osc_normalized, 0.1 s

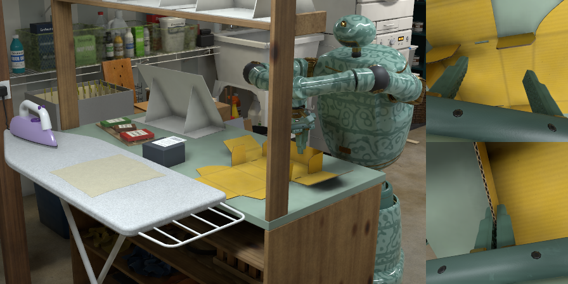R 485 40 873, 2 16 -99, 100 -6 1, 3. L 652 135 949, -9 -11 -99, 89 -45 -3, 76. Base. Camera 2170 1444 1614, -63 -71 -31, -75 66 0

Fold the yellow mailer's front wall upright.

[0.000, 0.000, 0.000, 0.000, 0.000, 0.000, 1.00, 0.041, 0.003, -0.050, 0.042, -0.067, 0.169, -0.54, 0.000, 0.000, 0.000]
